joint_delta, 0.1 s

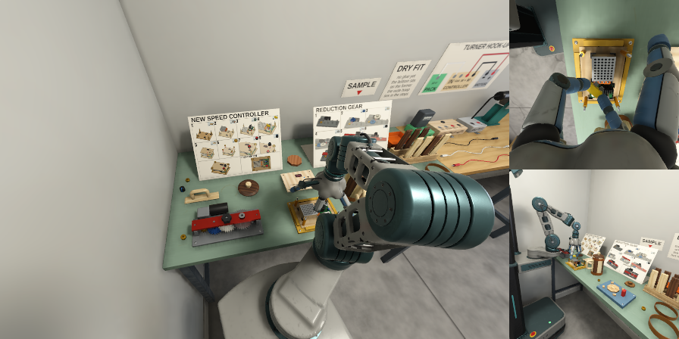R joints 64 -36 -24 146 0 58 27, 297 -239 109, 0 0 -100, 57 -82 0, 25, tips 0 -22 157, 111 0 148, 0 22 157, -112 0 148. Torso joints 575. Base. Camera 15 133 698, 65 -26 -71, -37 -93 0

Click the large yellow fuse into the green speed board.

R500502507507500487499485t500503499i500500500m500496498r500500500 B500500500
